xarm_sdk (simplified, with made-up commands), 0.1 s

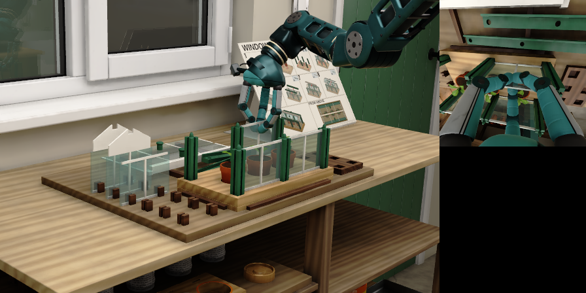R 400 -411 1025, 10 14 -98, -94 -30 -14, 0, tips 0 -7 151, 5 3 151, -9 5 151. Base. Camera 466 1136 1380, 1 -97 -25, -100 -2 3
arm.set_servo_cartesian([400.4, -411.4, 1025.5, -171.8, 6.0, -71.5])
arm.set_gripper_position(0)
arm.move_thumb(0.0, -6.8, 150.7)
arm.move_index(5.2, 3.0, 151.3)
arm.move_middle(-9.2, 5.3, 151.3)
base.move(0.0, 0.0, 0.0)

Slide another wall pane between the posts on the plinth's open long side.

arm.set_servo_cartesian([400.4, -411.5, 1021.7, -171.7, 5.9, -71.5])
arm.set_gripper_position(96)
arm.move_thumb(0.0, 11.3, 139.3)
arm.move_index(-18.0, -10.3, 132.2)
arm.move_middle(15.5, -8.5, 133.4)
base.move(0.1, 0.0, 0.0)
